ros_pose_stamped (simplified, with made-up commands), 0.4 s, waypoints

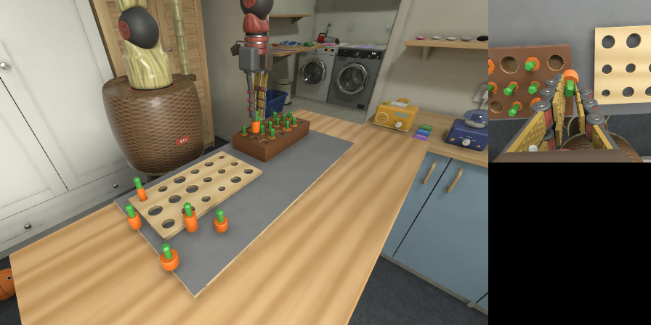R 483 122 179, 1 -1 -100, 5 -100 1, 13. Camera 933 -354 419, -61 57 -55, 69 72 -2
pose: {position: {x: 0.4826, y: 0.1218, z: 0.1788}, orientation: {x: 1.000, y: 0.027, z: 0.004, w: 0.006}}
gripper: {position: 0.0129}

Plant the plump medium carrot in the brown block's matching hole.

pose: {position: {x: 0.4108, y: 0.2529, z: 0.1879}, orientation: {x: 1.000, y: 0.027, z: 0.000, w: 0.000}}
gripper: {position: 0.0000}
